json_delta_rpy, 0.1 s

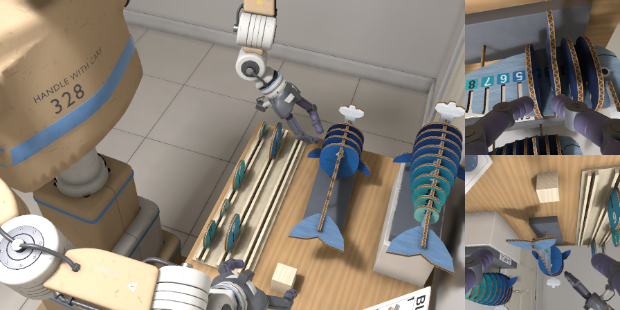R 543 -161 208, 11 74 -67, -99 15 1, 89, tips 0 -53 146, 0 53 146. L 504 269 169, 69 8 -72, -2 100 9, 15, tips 0 16 146, 0 -15 147. Base. Camera 678 -601 1007, -28 63 -73, 91 41 0

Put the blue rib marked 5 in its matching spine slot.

{"left": {"position": {"x": -5.2, "y": 4.1, "z": -2.4}, "rotation": {"roll": -0.5, "pitch": 0.0, "yaw": -3.7}}}
